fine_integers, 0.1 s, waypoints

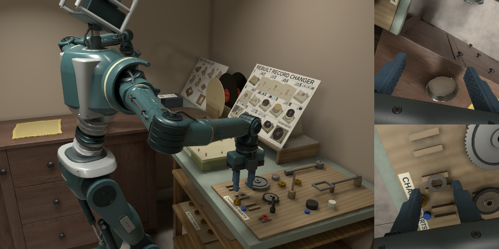R 275 -513 54, 0 1 -100, 97 -26 0, 42. L 308 330 252, 0 0 -100, -100 1 0, 80. Base. Camera -397 -1093 583, 57 75 -35, 80 -60 1
27527,-51283,5440,-24889,-19104,-48,4162,30828,32957,25207,-22141,22267,-5,8000,0,0,0

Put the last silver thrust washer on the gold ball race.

27527,-51283,3940,-24965,-19042,-66,3562,30794,32976,25231,-22011,22313,15,8000,-29,9,-1
